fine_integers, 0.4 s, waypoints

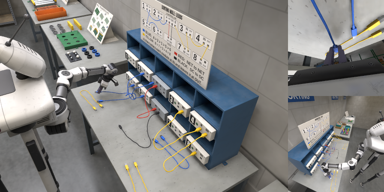R 620 471 53, -45 23 -86, -46 -89 0, 14. Base. Camera 175 -976 1173, 39 68 -62, 87 -50 0
61989,47143,5259,-28333,6818,7705,1370,0,0,0

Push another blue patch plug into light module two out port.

58273,44238,18781,-25184,12859,6661,0,9,-11,-2
